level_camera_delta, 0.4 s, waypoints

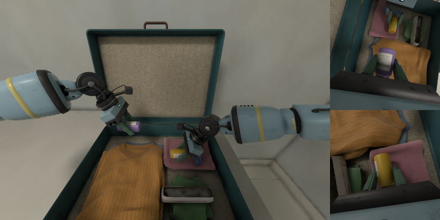R 67 458 306, -49 87 0, 1 1 100, 39. L -132 311 327, 47 88 0, -1 0 -100, 41. Base. Head 0 34. Camera 521, 0 57 83, 100 0 0

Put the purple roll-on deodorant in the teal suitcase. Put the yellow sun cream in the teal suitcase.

R500510500500500500495 L500500500500500500494 B500500500
